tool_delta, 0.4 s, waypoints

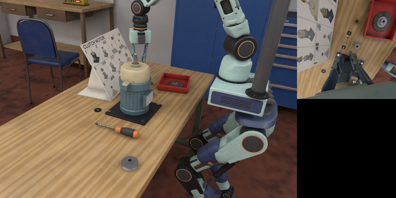R -27 448 1198, 0 100 0, 98 0 20, 23. Base. Camera 606, 2 46 89, 100 -4 0

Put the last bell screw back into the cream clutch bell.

R523498578500500571500 B500501500
